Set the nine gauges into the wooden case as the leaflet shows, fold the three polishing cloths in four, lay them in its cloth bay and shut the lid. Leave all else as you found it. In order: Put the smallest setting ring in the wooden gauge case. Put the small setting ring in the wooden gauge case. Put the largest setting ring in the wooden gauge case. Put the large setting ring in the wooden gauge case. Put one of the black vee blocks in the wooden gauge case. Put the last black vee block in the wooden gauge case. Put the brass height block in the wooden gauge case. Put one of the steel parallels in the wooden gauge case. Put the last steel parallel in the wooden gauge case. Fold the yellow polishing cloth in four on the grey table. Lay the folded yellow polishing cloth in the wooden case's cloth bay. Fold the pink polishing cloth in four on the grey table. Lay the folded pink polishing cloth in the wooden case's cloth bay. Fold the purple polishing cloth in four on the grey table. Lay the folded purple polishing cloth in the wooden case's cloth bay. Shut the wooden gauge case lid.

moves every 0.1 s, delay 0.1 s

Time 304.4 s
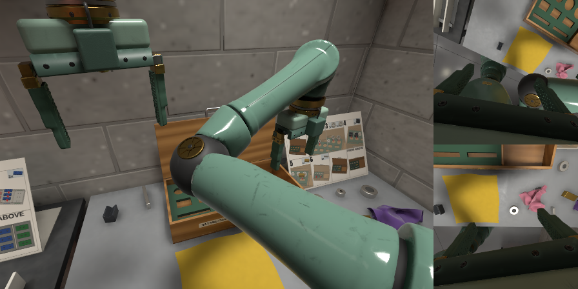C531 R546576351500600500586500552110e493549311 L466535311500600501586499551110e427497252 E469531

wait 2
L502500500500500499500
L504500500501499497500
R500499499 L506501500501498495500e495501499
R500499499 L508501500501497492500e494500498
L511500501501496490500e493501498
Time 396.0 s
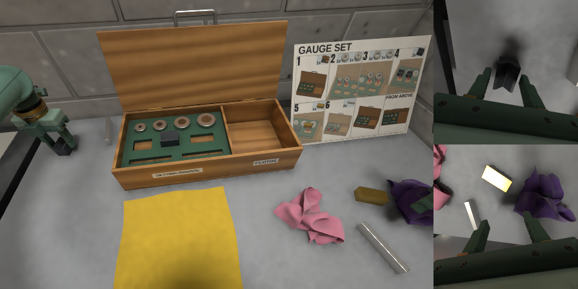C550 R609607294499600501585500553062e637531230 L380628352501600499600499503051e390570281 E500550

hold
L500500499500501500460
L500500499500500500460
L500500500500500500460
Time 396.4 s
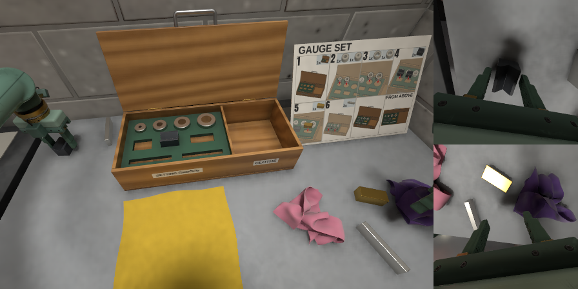C550 R609607294499600501585500553062e637531230 L379628353501600499600499502035e390570281 E500550

L500500500500500500490
L500500500500500500490
L500500500500500500490
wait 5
L500487497500502500500
L500474495500505500500
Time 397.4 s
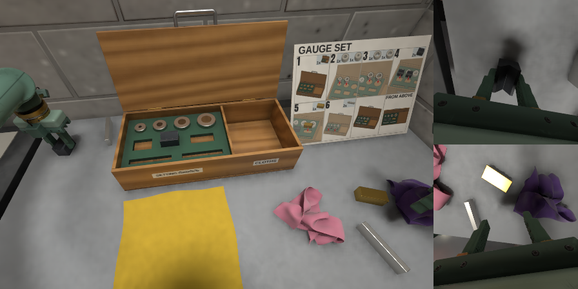C550 R609607294499600501585500553062e637531229 L380627352501600499600499501035e389569280 E500550

L500466494500506500500
L501464493500506500500
L503465494500506500500
L505470494500507499500
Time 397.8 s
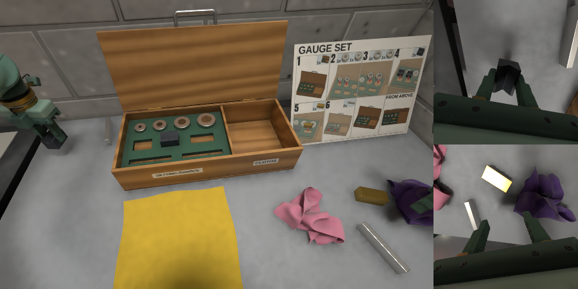C550 R609607294499600501585500553062e637531230 L380614350500600499600500492035e384566278 E500550

L511476495500511499500
L514479495500514500500
L519483495500517500500
L521486495500517500500
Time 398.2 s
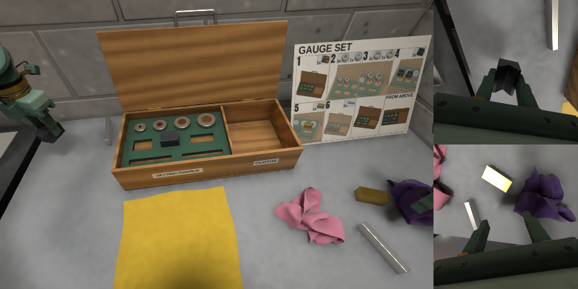C550 R609607294499600501585500553062e637531230 L386606348501600499597499474035e382564276 E500550

L522487495500517500500
L521487495500517499500
L521487495500517499500
L522487495500517500500
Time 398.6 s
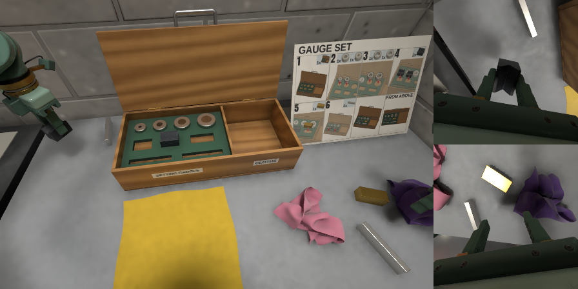C550 R609607294499600501585500553062e637531230 L394601346501600499587499451035e382563276 E500550

L524488495500517500500
L526490496500517500500
L528493497500517499500
L530495498500516499500
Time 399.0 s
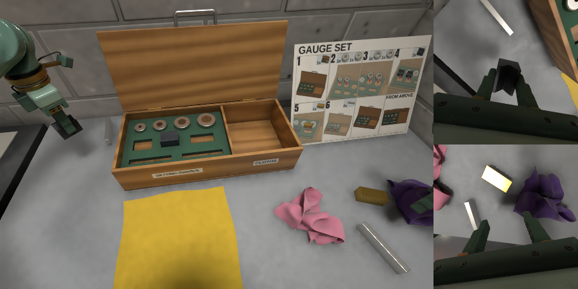C550 R609607294499600501585500553062e637531230 L405598344500600499573499432035e383562278 E500550

L533498498500516499500
L534499498500516500500
L533499498500516500500
L534499499500516500500e515507511
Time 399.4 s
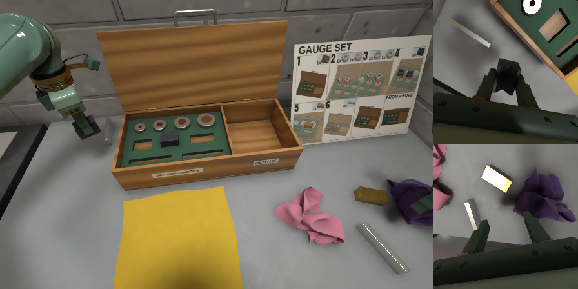C550 R609607294499600501585500553062e637531230 L419598343501600499555499416035e387563281 E500550

L534499499500516500500
L535500499500516500500e514502511
L534499499501516499500e512497511
L534499499500516499500
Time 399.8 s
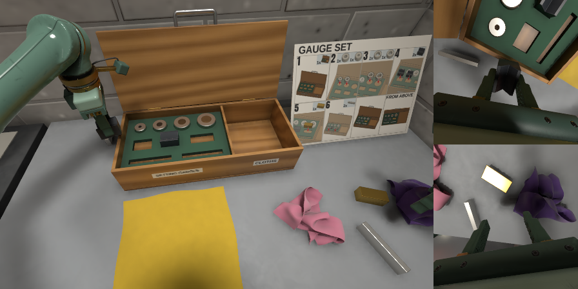C550 R609607294499600501585500553062e637531229 L433598343501600499534499406035e393565286 E500550

L531501499500516500500
L528503499500515500500
L521507499501510499500
L514511499
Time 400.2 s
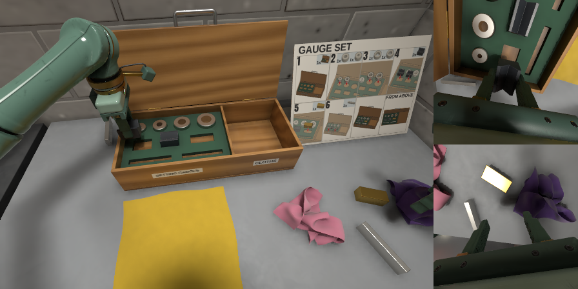C550 R609607294499600501585500553062e637531229 L444600343501600499515499401035e399567290 E500550

L508515499
L505515499
L502509499
L501502499
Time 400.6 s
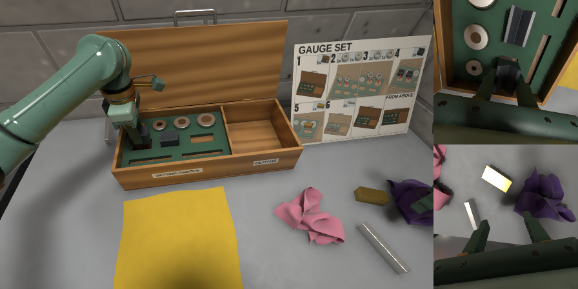C550 R609607294499600501585500553062e637531229 L447607343501600500514499401035e402571289 E500550

hold
hold
L500500499
L500501499
L500503499
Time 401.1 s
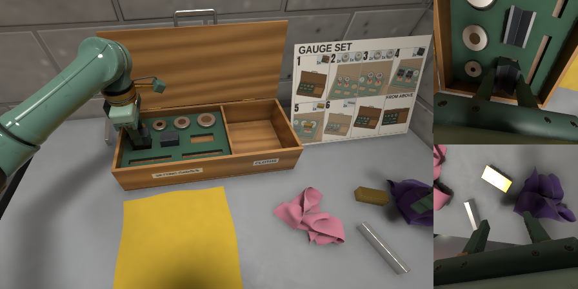C550 R609607294499600501585500553062e637531229 L447607343501600500514500401035e402572289 E500550

L500505499
L500506499
L500506500500500501500
L500506500e504508498
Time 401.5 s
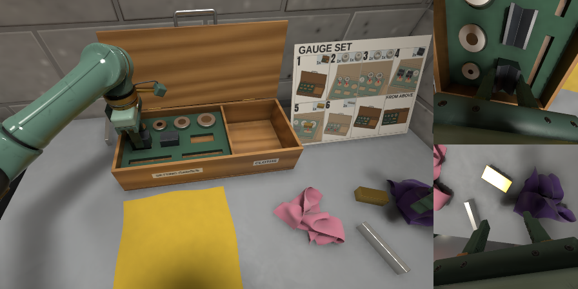C550 R609607294499600501585500553062e637531229 L447610343501600500514500401035e402574288 E500550

L500506499e504508497
L500504499e502505498
hold
hold
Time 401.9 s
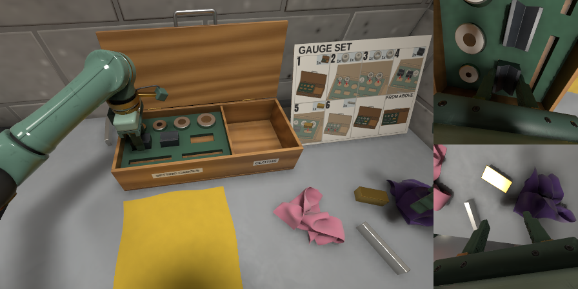C550 R609607294499600501585500553062e637531230 L447613343500600499514499401035e403576287 E500550

hold
L500499500500500500515
L500499500500500500507
hold
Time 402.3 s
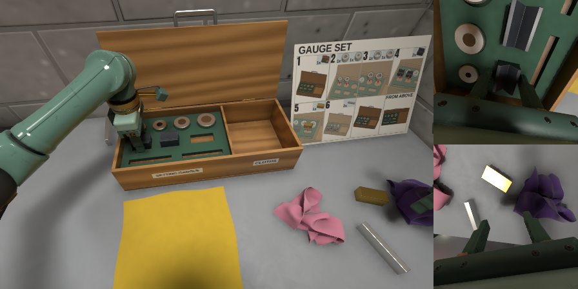C550 R609607294499600501585500553062e637531230 L447612343500600500514499401042e404576288 E500550

hold
L500498499
L500485499
L499472499
L497464500
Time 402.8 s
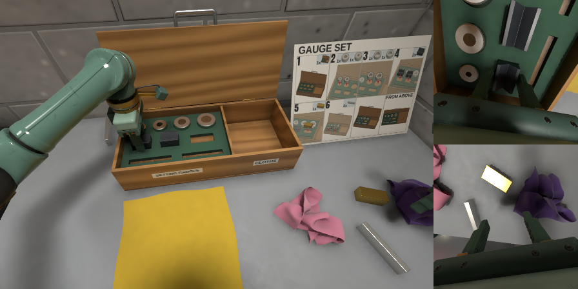C550 R609607294499600501585500553062e637531230 L447609343500600500514500401042e402572289 E500550

L495466499
L496479499
L498492499
hold
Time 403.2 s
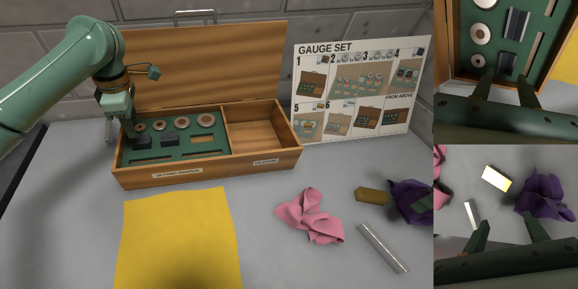C550 R609607294499600501585500553062e637531230 L446598343500600500514500401042e399565291 E500550

L500499500
hold
hold
R497503504500492500492 L492501500500493500493
R493507509500485500500 L484501501500486500500
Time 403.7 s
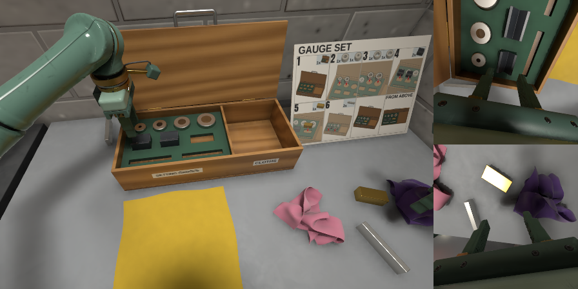C550 R609607295499600501584500554059e637533230 L445597343500600500515499401042e399564291 E500550

R491508512500483500500 L480502501500482500500
R490508512500482499500 L479502501500481500500
R491508511500482499500 L479502501500482500500e490500493
R491508511500482500500 L480501501500482500500e491501493
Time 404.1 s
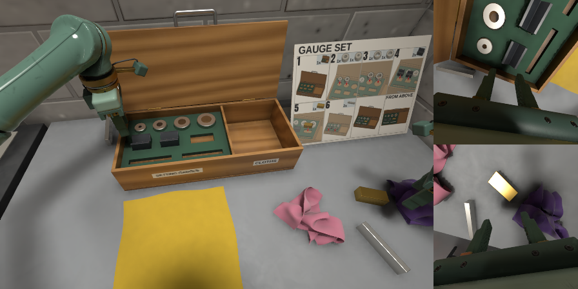C550 R605610299499600500568500574054e637545235 L437598343501600500540499408035e394563288 E500550

R492508511500482500500 L480501501500482500500
R491508511500483500500 L480502501500482500500
R491508511500483500500 L479502501500482500500
R491508511500482499500 L480502501500482500500
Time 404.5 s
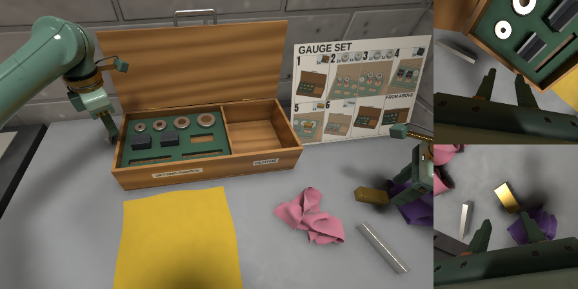C550 R602614304499600500547501588054e635555240 L429599344501600500562499422035e390562285 E500550

R492508512500482499500 L480502501500482500500
R492508511500483500500 L480502501500482500500
R495504507500490500500 L480501501500482500500
L480501501500482500500
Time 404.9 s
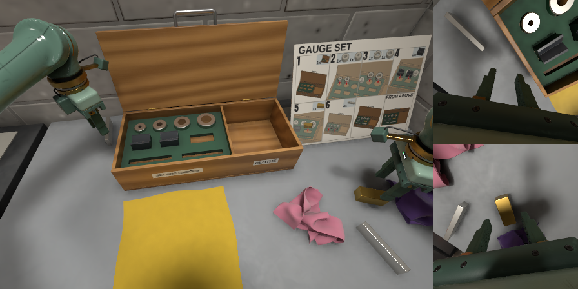C550 R599617309499600499524501597054e632562245 L420600345501600500580499441035e386561282 E500550

L480501501500482501500
R500500499501500500500 L481502502500482501500
L486506507500482500500
L492510512500482500500
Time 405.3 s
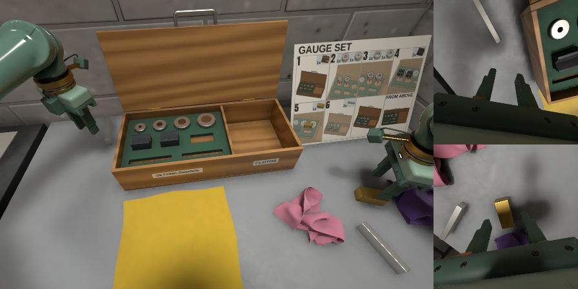C550 R598617309500600500523500597054e632562245 L412601346500600500593499464035e384560280 E500550

L495513514500482500500
L496512515500482500500
L496513515500482500500
L495512514501482501500
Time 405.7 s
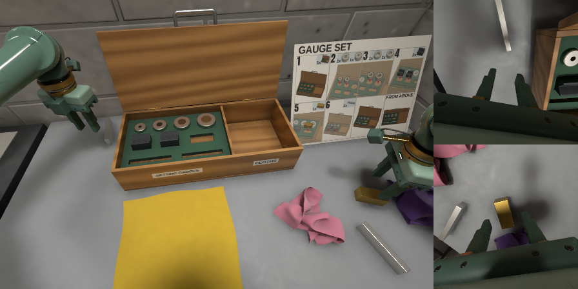C550 R598617309500600500523500597054e632562244 L410607352501600499599499490035e389561284 E500550

L495512514501482501500
L496512515501482500500
L496512515500482500500
L496512514500483500500
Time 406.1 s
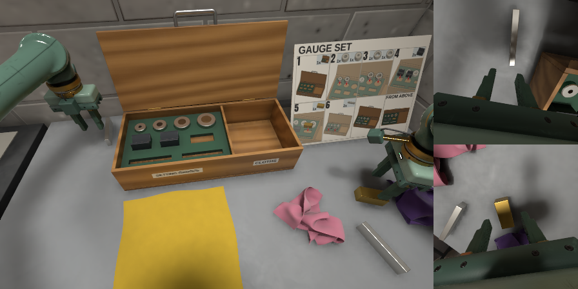C550 R598617309500600500523500597054e632562244 L408612358501600499599499516035e394562288 E500550

L497507508501490500500
L499502503
hold
L500499500500500501500
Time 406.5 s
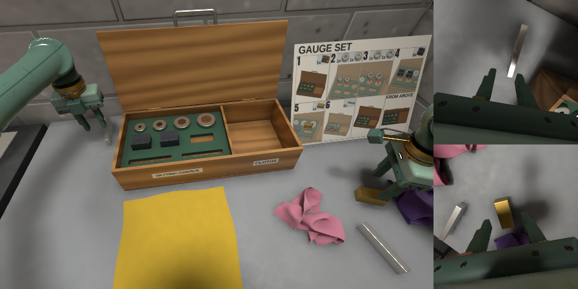C550 R598617309500600500523500597054e632562244 L407615361501600499596499529035e396562289 E500550

hold
L500500500500500500500
L500500499
R500501499
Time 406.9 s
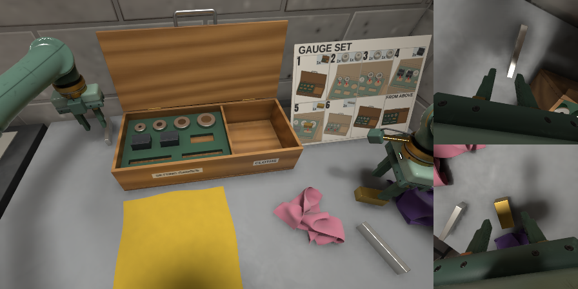C550 R598617309500600500523500597054e632562244 L407615361501600499596500529035e396562289 E500550

R502510497500499500500
R504520495500498500492
R503521495500498500500
R501516498
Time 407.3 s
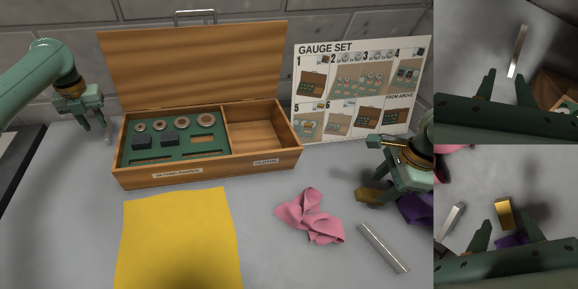C550 R599623308499600500521500598046e632564243 L407615361501600499596500529035e396562289 E500550

R500513499
R500512500
R501508499
hold
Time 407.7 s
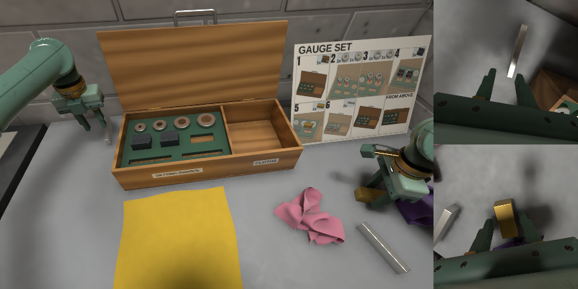C550 R599628308499600500520500598046e631566242 L407615361501600499596500529035e396562289 E500550

R500499500
R500499500500500499460
R500499500500500500460
R500500500500500500460
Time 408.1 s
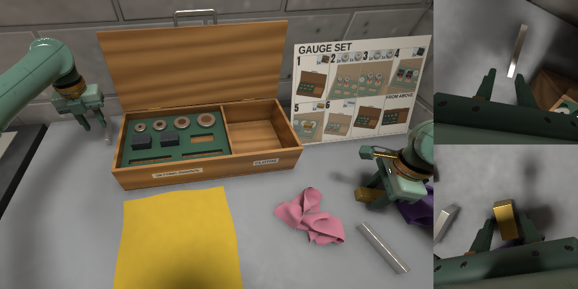C550 R600628308500600500520500598030e631566243 L407615361501600499596500529035e396562289 E500550

hold
hold
hold
hold
R496488502
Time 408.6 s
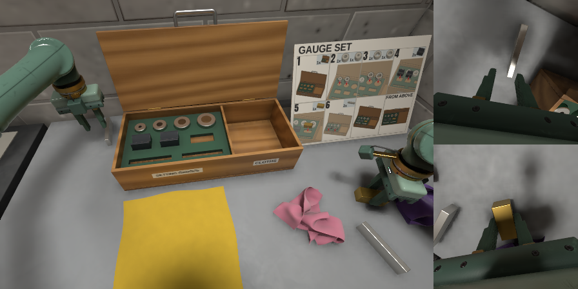C550 R600628308500600500520500598030e631566243 L407615361501600499596500529035e396562289 E500550

R492477505
R490470507
R489468506
R487470507
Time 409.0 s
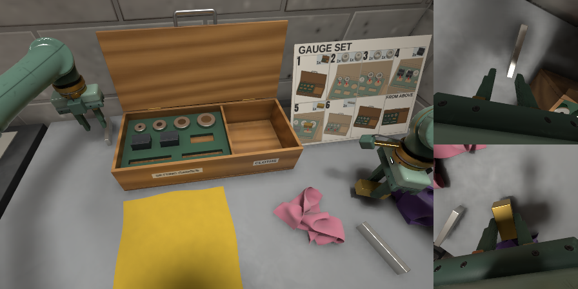C550 R595617311500600500520500598030e631564246 L407615361501600499596500529035e396562289 E500550

R484472508
R476475510500497501500
R469477511500495501500
R463479512500494500500
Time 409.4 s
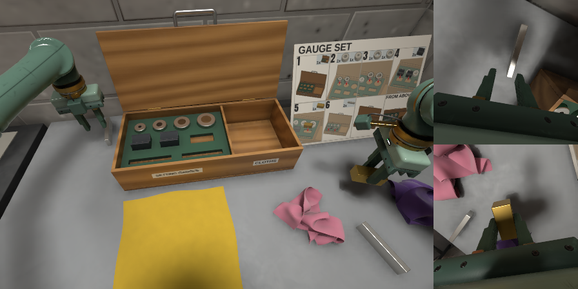C550 R587608314500600500517500599030e628564255 L407615361501600499596500529035e396562289 E500550

R459480513500494500500
R457480514500494501500
R457480514500493501500
R457482514500493500500
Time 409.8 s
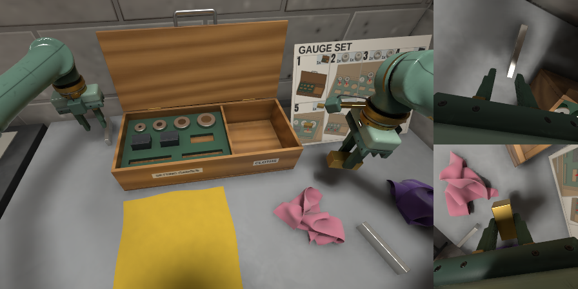C550 R570600320500600500508500600030e619564270 L407615361501600499596500529035e396562289 E500550

R456484514501494500500e471497535
R456488514501495501500
R456492513500496501500
R456496513500496500500
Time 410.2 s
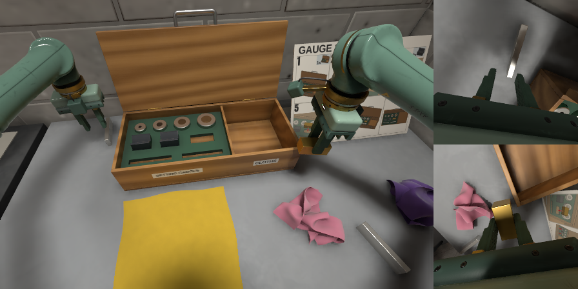C550 R551596326500600500500500600030e607562284 L407615361501600499596500529035e396562289 E500550

R454498514501496500500
R454499514501496500500e460504523
R455499513500496501500
R455499513500497501500
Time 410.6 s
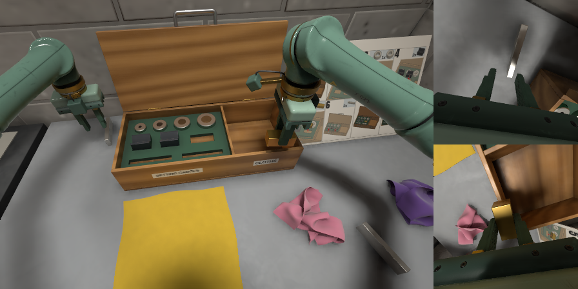C550 R532596332500600500494500600030e591563294 L407615361501600499596500529035e396562289 E500550

R454499514501497501500
R454500514501496500500
R454500514501496500500e452503510
R455499513501496501500
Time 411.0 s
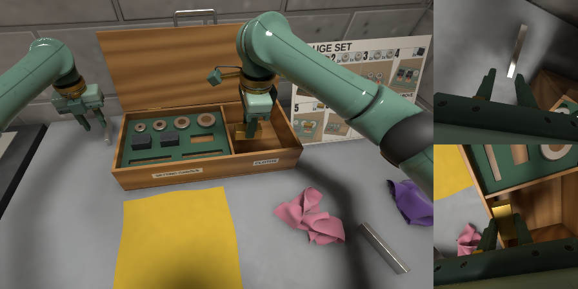C550 R513596339500600500489500599030e571562301 L407615361501600499596500529035e396562289 E500550

R456500513500496501500
R458501513500496501500
R462504511501497500500
R469509508 L500499499
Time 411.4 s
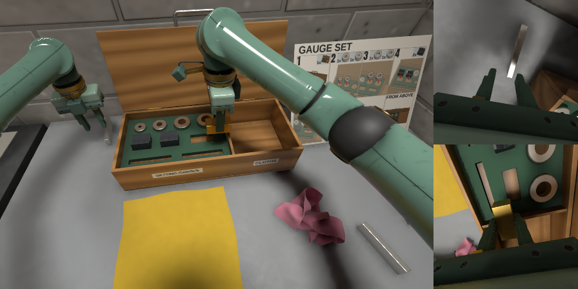C550 R496597344500600499484501599030e551561302 L407615361501600499596500529035e396562289 E500550

R476513506501499501500
R482518505
R487519504
R493512502
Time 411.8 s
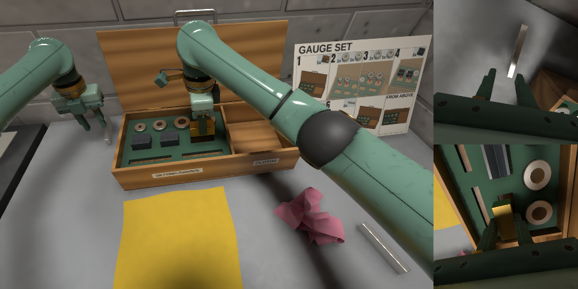C550 R487604346500600500483500598030e541563299 L407615361501600499596500529035e396562289 E500550

R498504501
hold
hold
hold
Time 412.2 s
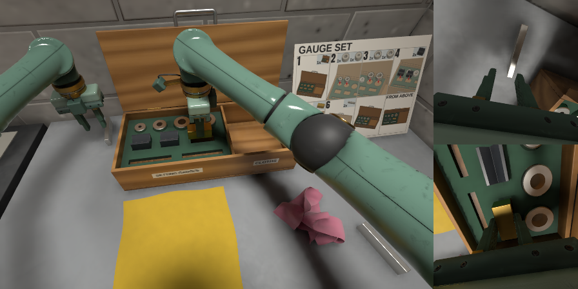C550 R486606347499600500483500598030e540563299 L407615361501600499596500529035e396562289 E500550

R500498499
R501500499
R502503500
R503506501
R503506501
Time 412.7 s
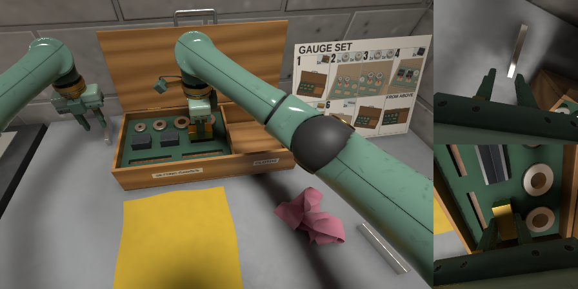C550 R487607347499600500483500598030e541564299 L407615361501600499596500529035e396562289 E500550

R502504501
R501501500
hold
hold
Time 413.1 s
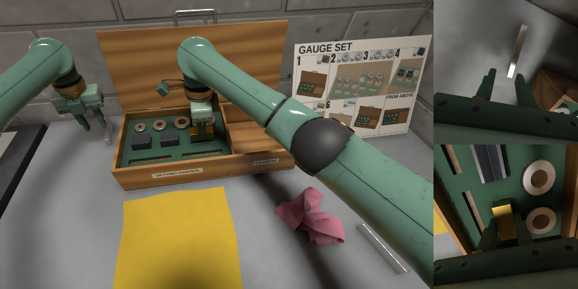C550 R488609348499600500483500598030e541565299 L407615361501600499596500529035e396562289 E500550

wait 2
R500499499
R501501499
R501502499
R500503500
R500503500
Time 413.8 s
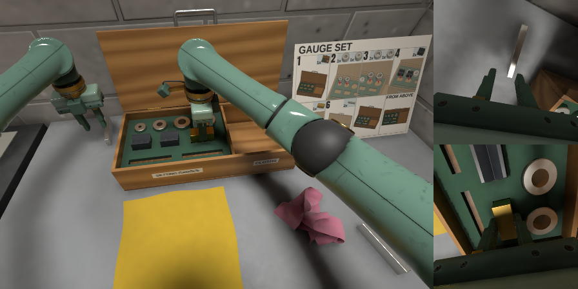C550 R488610348499600500483500599030e541565298 L407615361501600499596500529035e396562289 E500550

R500503499
R500502499
R500501499
R500499499
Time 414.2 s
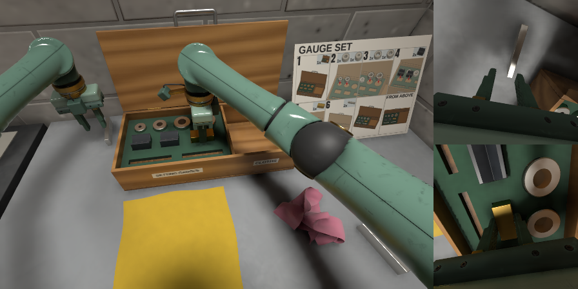C550 R488612348499600500483500598030e541566298 L407615361501600499596500529035e396562289 E500550

hold
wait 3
R501498499
hold
hold
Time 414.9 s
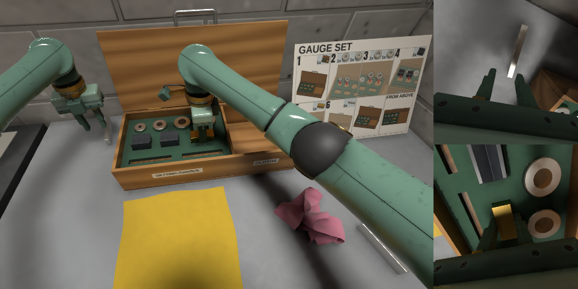C550 R488612347499600500483500598030e541566298 L407615361501600499596500529035e396562289 E500550

hold
R500500500500500500515
R500500500500500500507
hold
hold
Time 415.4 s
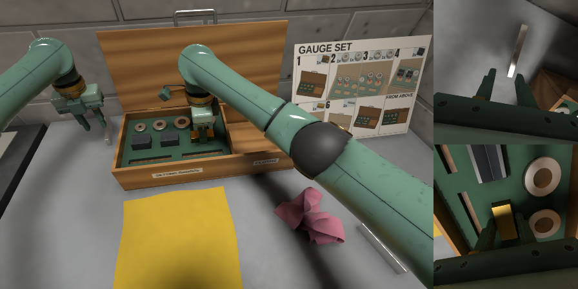C550 R488613348499600500483500598037e541566298 L407615361501600499596500529035e396562289 E500550

R500491499
R500477499
R502467498
R505464496
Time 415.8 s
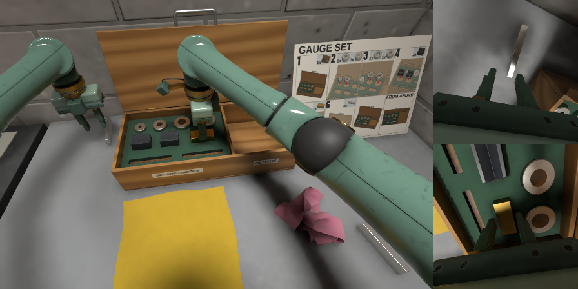C550 R488605347499600500483500598037e542563299 L407615361501600499596499529035e396562289 E500550

R505471496
R503485498
hold
hold
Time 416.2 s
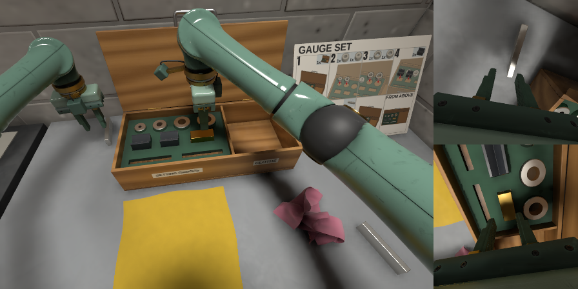C550 R489598347499600500483500598037e544560301 L407615361501600499596499529035e396562289 E500550

hold
R518499491500505500500 L501501504
R536499483500510500500 L501504508
R547500478500513500500e557512500 L503505510
